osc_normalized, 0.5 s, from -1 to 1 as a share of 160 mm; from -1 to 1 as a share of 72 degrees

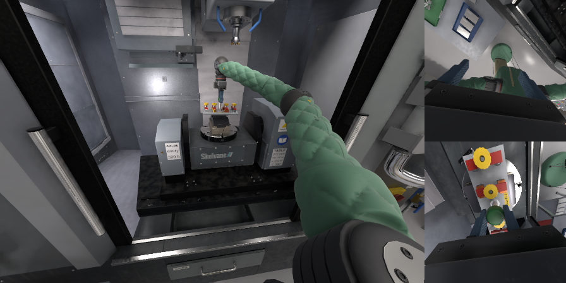R 897 -653 551, -2 1 -100, -89 45 2, 34. L 422 259 869, 0 0 -100, 0 -100 0, 110. Base. Head -35 28. Camera 141 -57 764, 72 -50 -48, -57 -82 0

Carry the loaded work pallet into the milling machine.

[0.061, -0.029, -0.008, 0.000, 0.000, 0.000, 0.98, -0.005, 0.000, 0.001, 0.000, 0.000, 0.000, -1.00, 0.000, 0.000, 0.000, 0.000, 0.000]
